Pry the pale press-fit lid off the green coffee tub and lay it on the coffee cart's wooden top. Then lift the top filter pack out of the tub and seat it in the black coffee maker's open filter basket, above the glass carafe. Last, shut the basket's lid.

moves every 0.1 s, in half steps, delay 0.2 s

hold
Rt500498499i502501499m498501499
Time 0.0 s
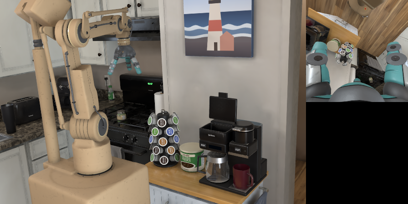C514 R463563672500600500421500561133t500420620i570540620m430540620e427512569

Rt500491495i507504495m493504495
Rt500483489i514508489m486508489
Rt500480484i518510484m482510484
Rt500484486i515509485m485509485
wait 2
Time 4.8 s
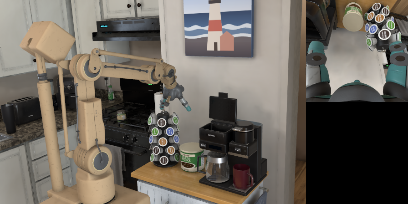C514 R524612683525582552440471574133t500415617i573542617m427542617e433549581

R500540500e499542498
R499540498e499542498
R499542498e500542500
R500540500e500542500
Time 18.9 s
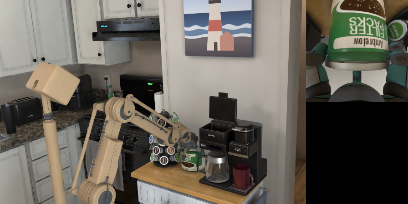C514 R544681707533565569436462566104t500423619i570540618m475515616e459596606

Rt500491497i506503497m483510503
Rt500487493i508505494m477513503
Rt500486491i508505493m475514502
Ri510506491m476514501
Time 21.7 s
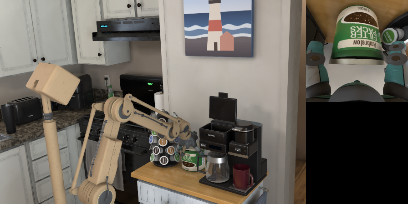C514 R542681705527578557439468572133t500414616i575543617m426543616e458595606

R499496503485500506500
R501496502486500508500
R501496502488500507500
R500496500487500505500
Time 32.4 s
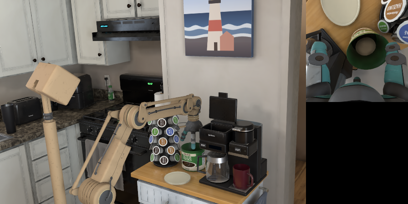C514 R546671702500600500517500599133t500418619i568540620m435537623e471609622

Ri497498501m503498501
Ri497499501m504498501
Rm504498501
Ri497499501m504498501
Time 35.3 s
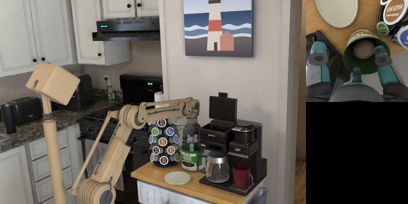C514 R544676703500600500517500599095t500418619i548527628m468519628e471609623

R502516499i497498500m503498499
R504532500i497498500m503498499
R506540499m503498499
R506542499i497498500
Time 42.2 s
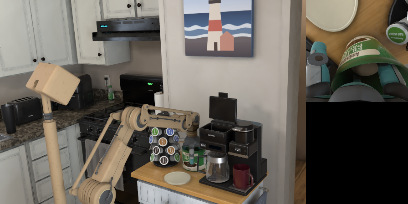C514 R543694703500600500517500599110t500418619i546527628m447531627e473612626

Rm502499501
Rm502500500
hold
hold
R499482498
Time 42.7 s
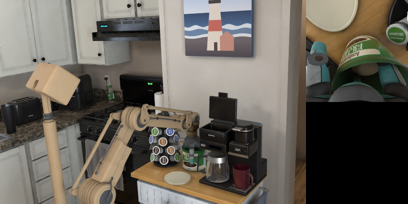C514 R543694703500600500517500599110t500418619i546527628m448530627e473612626

R500466500
R500454500
R500448500m503498500
R499440498i499500500m504498501
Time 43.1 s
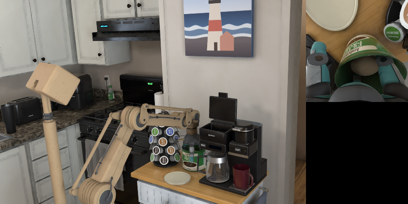C514 R543688703500600500517500599110t500418619i546527628m447530626e472611625

R499436498
R500444500
R500460500m504498501
R500480500i499499500
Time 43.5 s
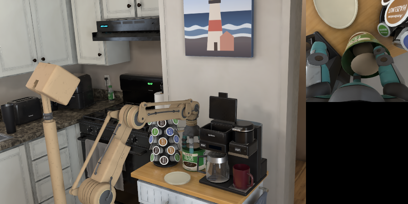C514 R543675703500600500517500599110t500418619i547527628m448530627e471609623

hold
R500498500
hold
hold
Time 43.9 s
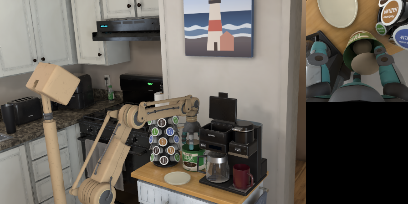C514 R543673703500600500517500599110t500418619i548528627m449529627e470609623

hold
R499496498
R499488498e500490500
R500478500e500478500
R500466500e501466502
R500456500e500460500
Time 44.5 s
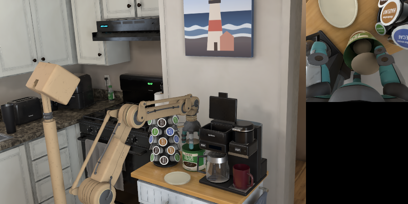C514 R543671703500600500517500599110t500418619i548528627m450529627e470608623

R499448498e500458500
R499452498e500458500
R500458500e500460500
R500458500e500460500
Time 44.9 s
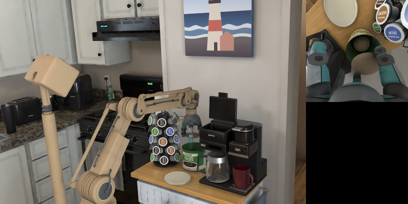C514 R543660703500600500517500599110t500418619i548528627m450529627e470598623

R500460500e500460500
R499460498e500458500
R500458500e500458500
R500458500e500458500
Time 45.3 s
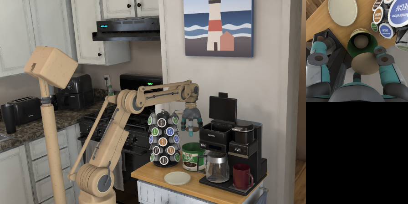C514 R543652703500600500517500599110t500418619i548528627m450529627e470589623

R499458498e500458500
R499460498e500458500
R500456500e500458500
R500456500e501458502
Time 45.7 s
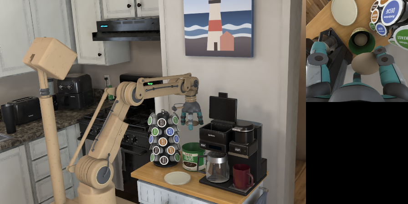C514 R543643703500600500517500599110t500418619i548528627m450529627e470580623

R500458500e500458500
R499456498e500458500
R499458498e500458500
R500460500e500460500
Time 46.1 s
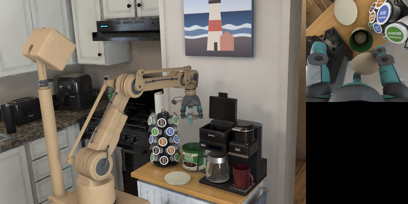C514 R543634703500600500517500599110t500418619i548528627m450529627e470571623

R500462500e501460502
R500470500e501460502
R499480498e501470502
hold
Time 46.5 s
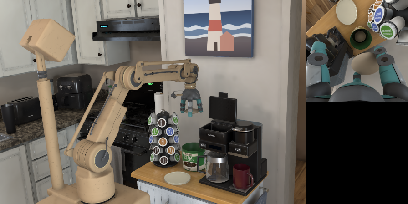C514 R543626703500600500517500599110t500418619i548528627m450529627e470563623

hold
hold
hold
R500498496
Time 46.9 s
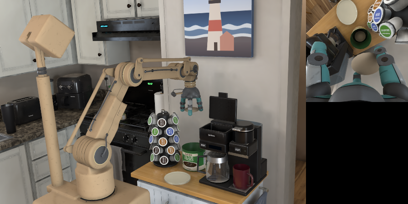C514 R543626703500600500517500599110t500418619i548528627m450529627e470561623

R501498474
R499498447
R498498418500502500500
R497498400
R499500392500502500500
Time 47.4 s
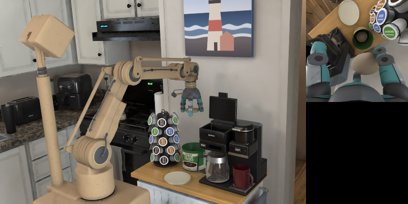C514 R543626696500600500517500599110t500418619i548528627m450529627e468556616

R500500389
R499500387498502501500
R501500388
R515502399498502501500
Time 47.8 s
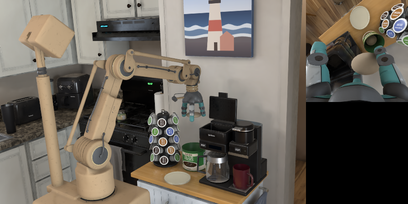C514 R543626673500600501518499598110t500418619i548528627m450529627e461548603

R533504414
R558506449499502498500
R578506487499502498500
R587506509
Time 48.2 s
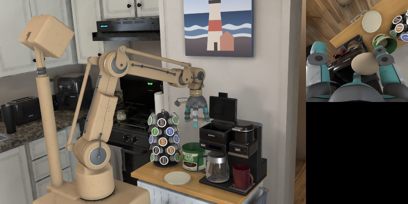C514 R548627653500600501520500598110t500418619i548528627m450529627e461546597

R583506514
R564504511
R545502509
R522502506
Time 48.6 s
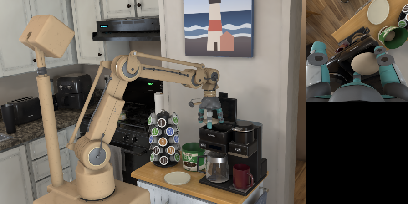C514 R565628654500600500520500598110t500418619i548528627m450529627e473554603

hold
hold
hold
hold
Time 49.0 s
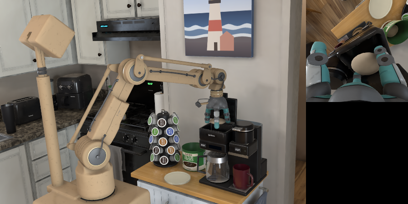C514 R570629655500600500520500598110t500418619i548528627m450529627e476555604

hold
R499518498
R498538497
R499550498
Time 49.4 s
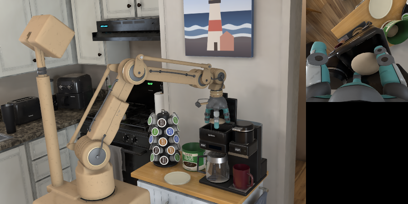C514 R569630655500600500520500598110t500418619i548528627m450529627e476555604

R499550498
R498544501
R500536500
R500530500
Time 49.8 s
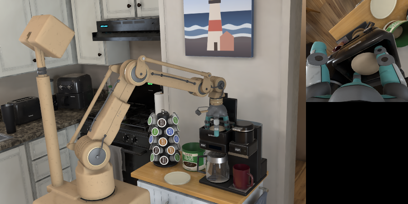C514 R569641655501600500520500598110t500418619i548528627m450529627e478557605

R499524498
R499514498
hold
hold
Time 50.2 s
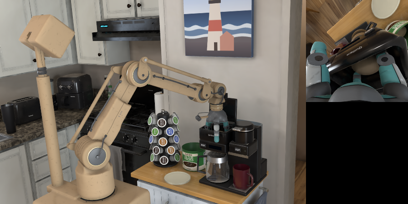C514 R569646655500600500520500598110t500418619i548528627m450529627e479558606

Rt500503501i512507497m491505498
Rt500506500i521512492m481511492
Rt500510500
Rt500511500
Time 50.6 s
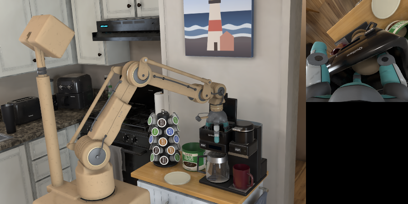C514 R569646655500600500520500598117t500421620i555532626m445532626e479558606

Ri509505496m492505496
R497498502t500505501i498499499m504498499
Rt500513502i484491500m518490500
Rt500522501i470483497m532481498
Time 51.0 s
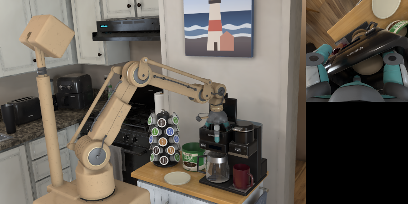C514 R570646654501600500520500598118t500431620i559534624m438536624e479558606

Rt500524500i470483496m532482495
Rt500519497i476486493m524486492
Rt500485498i513507495m488507495
Ri515509494m485509494
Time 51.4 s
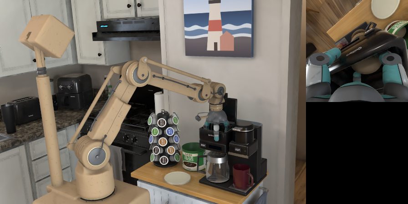C514 R569646655501600500520500598079t500454621i545526624m455526624e479558606

Rt500477499i517510494m483510494
Rt500490499i510506497m489506497
Rt500497499i509505497m497502499
R497494502t500501500
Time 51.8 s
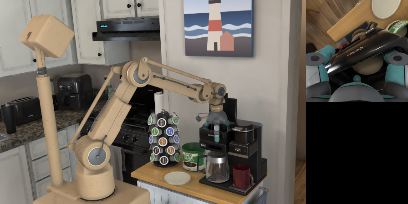C514 R570646654500600500520500598109t500433620i554531620m443533619e479558606

R497472502i509505498m499501501
R497446502
R497424502500502500500i509505497
R498414504502506499500i509505497
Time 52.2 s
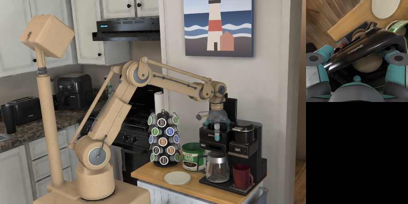C514 R570641654500600500520500598110t500434620i555532620m443533620e478557605

R500408507503516498500i501500500
R502404511506526499500i496498502m501500500
R501402513508532498500i495497502
R501402513509536495500
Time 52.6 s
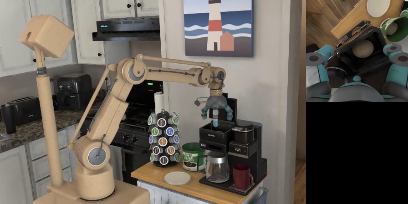C514 R569622656501600502530498595115t500434620i561535618m442533620e474554603

R501402513509536495500
R505404516509536495500
R518416531510532494500
R534434550510526494500
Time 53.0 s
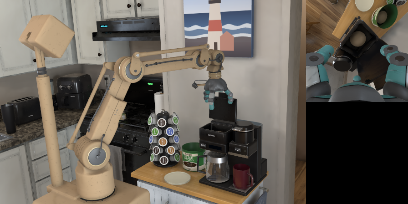C514 R570602659505600507553492584112t500434620i558533619m443533620e472553602

R550468566510516494500
R558504570508506493500
R542542552504502495500
R520564523
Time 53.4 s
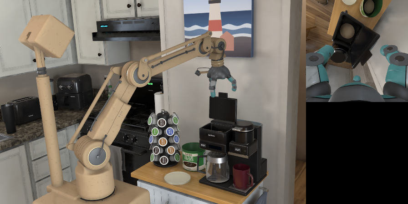C514 R579594672510599512563484576112t500434620i558533619m443533620e483563610

R504558502
R498540497502500499500
R499522498
hold
